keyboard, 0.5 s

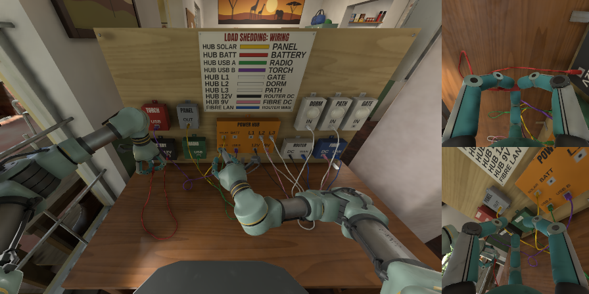R 4 349 421, -33 0 95, 16 98 6, 32, tips 0 -24 146, 21 12 147, -20 12 146. L -289 453 450, -2 100 2, -54 -3 84, 10, tips 0 13 131, 10 -5 131, -13 -7 132. Base. Head 0 36. Camera 608, 0 59 81, 100 0 0

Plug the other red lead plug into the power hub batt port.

R> a80 f6 s41 q5 L> d98 r44 s13 i1 q13 x10
